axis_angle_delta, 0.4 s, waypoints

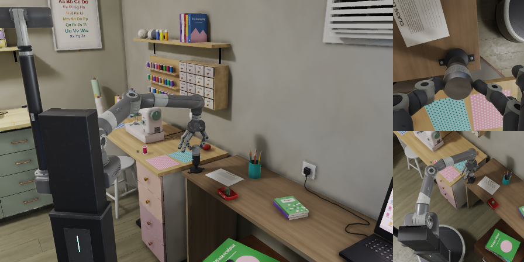R 626 -409 170, -2 3 -100, -50 87 3, 52, tips 0 -40 176, 30 95 176, 0 36 178, -30 96 176. Base. Camera -1233 -630 902, 94 11 -32, 11 -99 -1

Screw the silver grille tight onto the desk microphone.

position: -1.0 0.8 6.5; rotation: 0.00 0.00 1.00 19.7; gripper: 7.4; thumb: 0.0 -1.0 0.0; index: 0.0 2.6 -1.7; middle: 0.0 1.2 0.0; ring: 0.0 2.7 -1.7
base: 0.0 0.0 0.0
